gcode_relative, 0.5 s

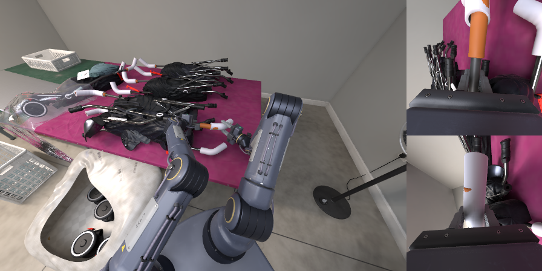R 502 -423 949, 97 22 3, -3 24 -97, 41. L 595 -286 949, 44 -69 -57, -42 40 -81, 19. Camera 41 -42 1507, 59 -32 -74, -48 -88 0

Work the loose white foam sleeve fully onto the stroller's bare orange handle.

T1 G91 G1 X-0.3 Y1.6 Z-1.4 A-1.5 B9.8 C1.3 S30.1
T2 G91 G1 X-0.2 Y-0.3 Z0.1 A0.0 B0.0 C0.0 S10.2
